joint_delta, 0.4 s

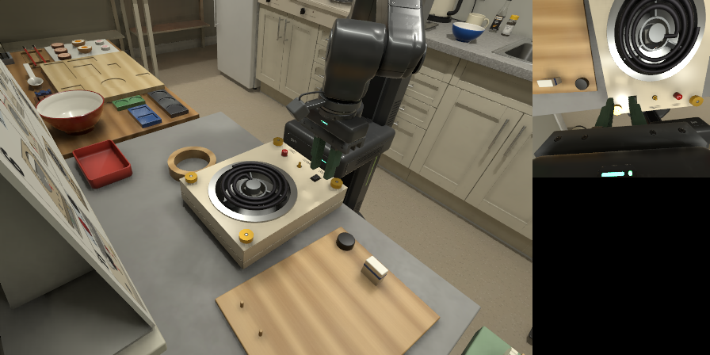R joints -41 25 92 0 63 44, 431 237 977, 0 0 -100, -6 -100 0, 26. Torso joints 415. Base. Camera 841 507 1345, -53 -55 -65, -76 65 8

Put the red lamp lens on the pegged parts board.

R590431597498473393500 B500500500
